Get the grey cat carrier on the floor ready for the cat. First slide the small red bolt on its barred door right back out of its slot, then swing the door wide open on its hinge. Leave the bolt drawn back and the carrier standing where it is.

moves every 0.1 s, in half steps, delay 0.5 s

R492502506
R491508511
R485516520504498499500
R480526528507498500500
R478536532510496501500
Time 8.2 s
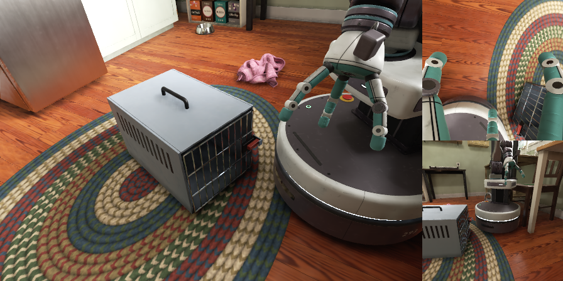C541 R540555324466584457438514577119t500431623i559534623m441534623e581464379

R474550544513496501500
R471566558516496502500
R468576567517496500500
R470582573517494500500
R472582577517494500500
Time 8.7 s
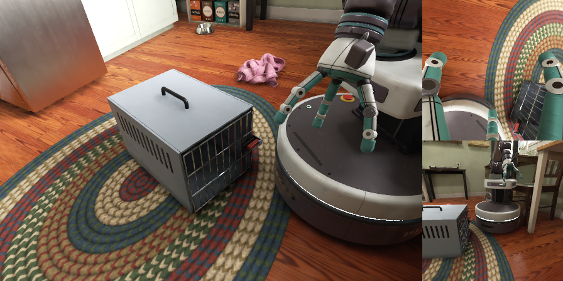C541 R539559327466585460437511577119t500431623i559534623m441534623e580465378

R473582578517494500500
R473582578514496500500
R474582580514496500500
R478582582513496501500
R479582584513496501500
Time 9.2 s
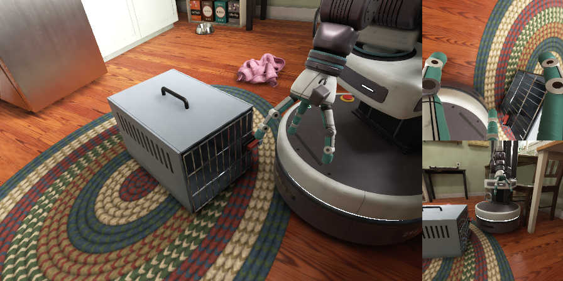C541 R533577341467590471434500575119t500431623i559534623m441534623e568471372

R482580584513498501500
R485580585511498502500
R488580585511500502500
R489580587510500501500
R492578588511502502500
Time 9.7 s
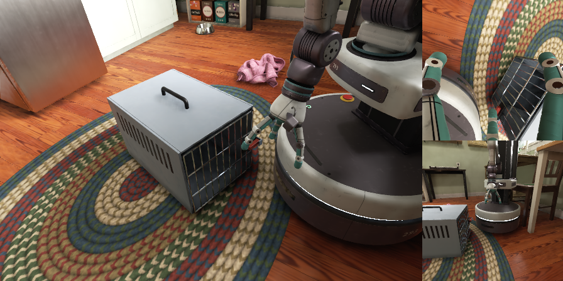C541 R529598358467593482431490571119t500431623i559534623m441534623e549486369

R494578588509502503500
R498576586509502503500
R499572585509502503500
R500562575508504504500
R501550562507504503500
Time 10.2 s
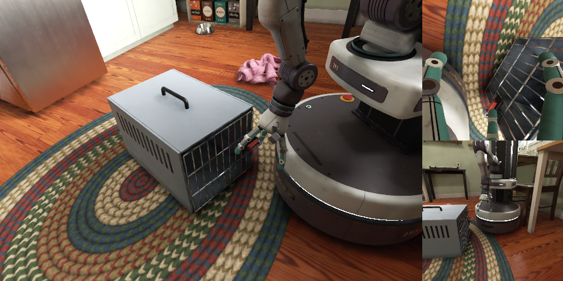C541 R526618378466594491430482569119t500431623i559534623m441534623e531508377

R501538548506502501500
R501528538504502502500
R501518526
R501508516
hold
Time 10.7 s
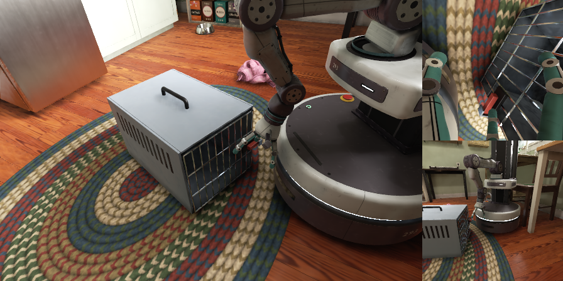C541 R526636396463593499433474569119t500431623i559534623m441534623e523530394

hold
R499502506
hold
R499504506
R495512511500502500500
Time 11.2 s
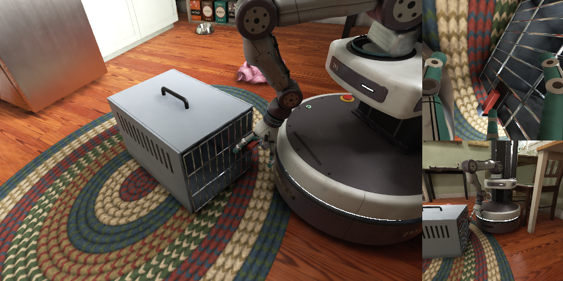C541 R526641402462592502434471570119t500431623i559534623m441534623e523537402

R491522516500504500500
R491526518500504500500
R494526516500504500500
R497518509
R497512502
R497510495499498498500
R497512488497498499500
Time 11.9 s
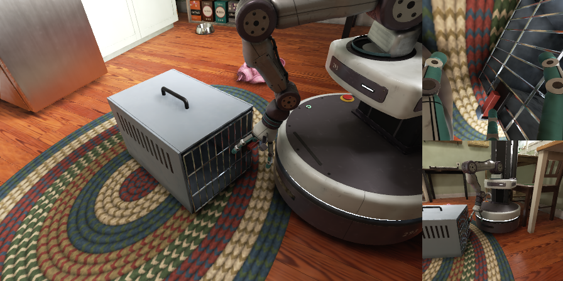C541 R525644404462592503435471571119t500431623i559534623m441534623e523539403

R494514477
R493516468494498502500
R491520462
R490520461m498501500
R489520459m498501500
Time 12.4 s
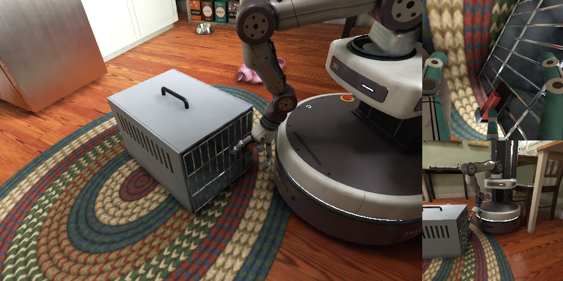C541 R524646406463593504436471571119t500431623i559534623m442534623e523541405

Rm495503499
R499502503500500500500
Rm491505497
Rm486508495
R491504472m489507495
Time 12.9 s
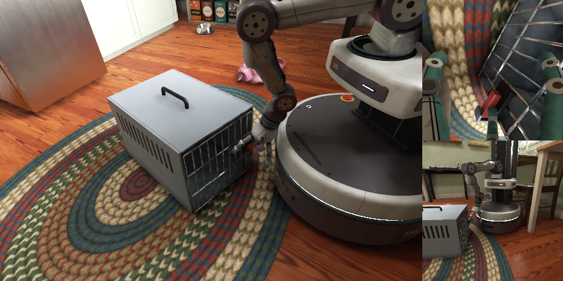C541 R525646407464593505435471570119t500431623i559534623m444532624e523541406

R496502483m493504496
R500500493m501500500
R503498505499500503500m504498501
R503500512
R502504511m503498501
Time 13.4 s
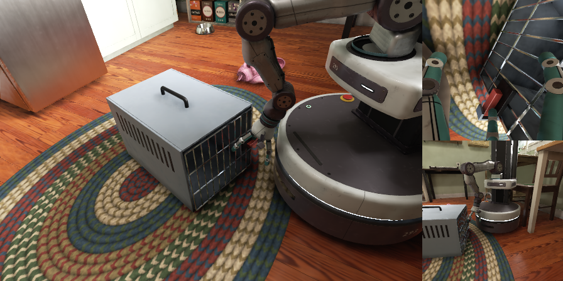C541 R525646409464593506436471571119t500431623i559534623m439535623e524541409

R496508505
R493508497
R493506493
R492506488498500501500
R492506484496500501500
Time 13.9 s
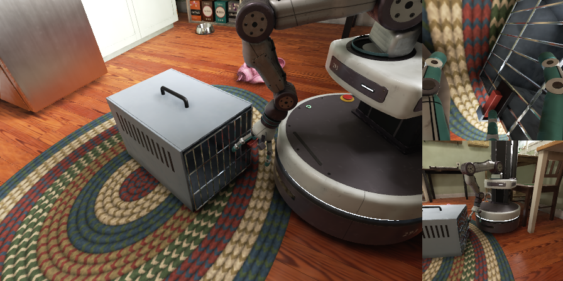C541 R525645408463593505436470571119t500431623i559534623m439535622e524541408

R491508480496498501500m503498502
R489508473496498501500m506497503
R489510469496498501500m508496504
R488510465493498500500m511494506
R486510461m514492507
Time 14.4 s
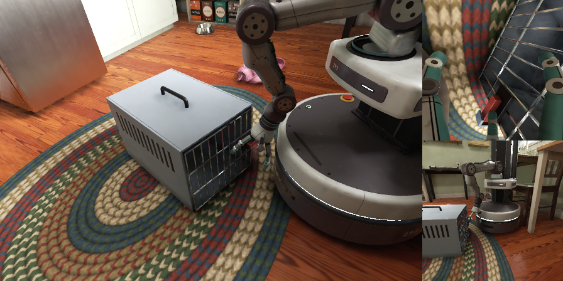C541 R524646406462592504436470571119t500431623i559534623m437536621e523542406

R485508460493498500500m518490509
R485508460m521488510
R485508460494500502500m524486511
R488508460492500503500m526485511
R490510461m529483512
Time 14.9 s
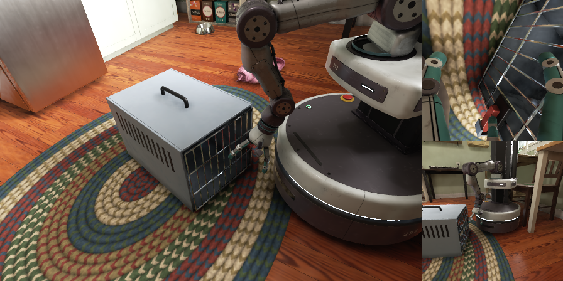C541 R522647401462593502435472570119t500431623i559534623m430541617e523542402

R493510461m531482512
R494510463494500502500m524486509
R501502480m495503498
R503500493m486508496
R504498502m486508496
